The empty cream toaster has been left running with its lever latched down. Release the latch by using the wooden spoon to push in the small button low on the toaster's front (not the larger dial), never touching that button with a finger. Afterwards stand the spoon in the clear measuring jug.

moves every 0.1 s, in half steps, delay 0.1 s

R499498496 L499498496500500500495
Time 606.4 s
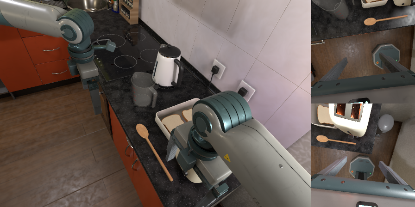C546 R530621293500600500549500413128e563563215 L453623363500600500549500413128e369555372

L510504494500508497500
L527514488499520496492
L550526482498534491500
L570536475498546488491
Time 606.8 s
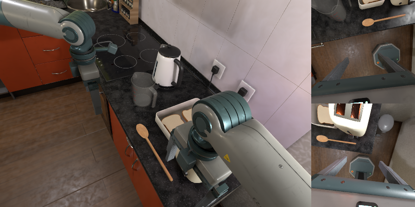C546 R530621293500600500549500413128e563563215 L457626362502600499541498409115e372554372

L585546468496558485500
L596550465496566483491
R499498498 L601554462496570483500
L603554461495570481491
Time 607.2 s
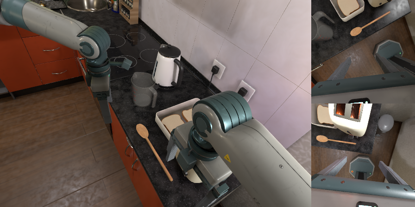C546 R530621293500600500549500413128e563563215 L473634357509599494505494400097e385550375

L604556460495570481500
L604556460495570478490
L604556460495572478500
L602554460496572480491
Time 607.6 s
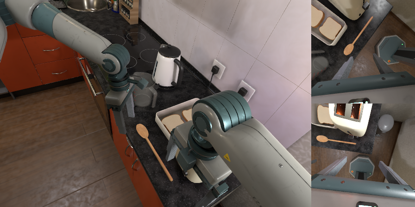C546 R530621293500600500549500413128e563563215 L491644350515598486463492407078e402550378

L602554460496572480500
L600554458495570481494
L593550462495564481500
L580542467496556483500e591530500
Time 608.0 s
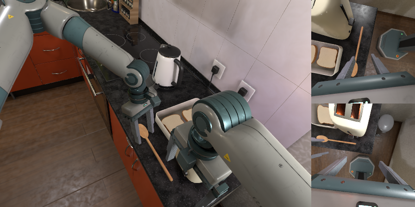C546 R530621293500600500549500413128e563563215 L508654344516596476428495431063e421555379

L562532474497544487500e573522497
L544522481499532490497
L527514485499520493500
L516506492499512496500
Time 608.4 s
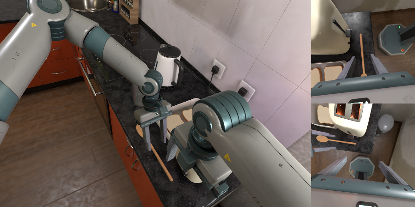C546 R530621293500600500549500413128e563562216 L517659340516594471414499448060e431559379

hold
hold
L500498497
hold
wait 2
